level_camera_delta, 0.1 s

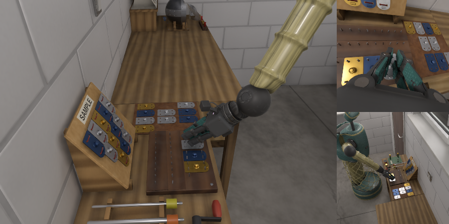R 62 514 611, -67 71 23, 32 0 95, 12. Base. Camera 571, -1 57 82, 100 2 0

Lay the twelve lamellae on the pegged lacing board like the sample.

R501505499500500500488 B500500500
